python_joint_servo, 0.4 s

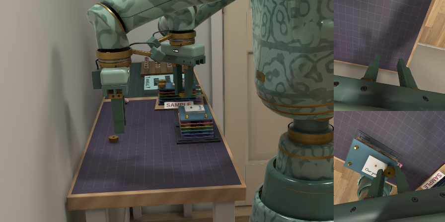R joints 65 5 -73 104 113 -140 -74, 371 32 104, 1 -1 -100, 59 -81 1, 23. L joints 103 41 -113 83 121 -84 56, 551 271 112, 0 -1 -100, 14 99 -1, 36. Torso joints 319. Base. Camera 589 1147 406, -15 -94 -30, -98 17 -5
right.servo_j([1.130, 0.095, -1.276, 1.810, 1.976, -2.446, -1.293])
right.gripper.move(0.023)
left.servo_j([1.793, 0.715, -1.965, 1.444, 2.113, -1.472, 0.985])
left.gripper.move(0.036)
torso.move(0.319)
base.move(0.000, 0.000, 0.000)

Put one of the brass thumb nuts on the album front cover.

right.servo_j([1.127, -0.083, -1.316, 1.685, 1.934, -2.436, -1.901])
right.gripper.move(0.018)
left.servo_j([1.791, 0.714, -1.965, 1.443, 2.112, -1.471, 0.984])
